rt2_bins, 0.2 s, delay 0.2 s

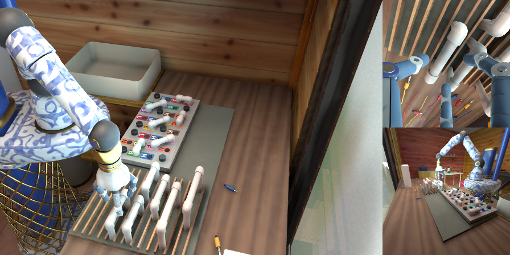R 332 -345 123, 0 0 -100, 96 -27 0, 60, tips 0 -38 147, 33 19 147, -33 19 147. Base. Camera 540 -947 920, 0 76 -65, 100 0 1

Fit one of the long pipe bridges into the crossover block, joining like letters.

0 127 129 118 128 128 128 209 128 134 128 124 125 128 132 125 128 128 128 128
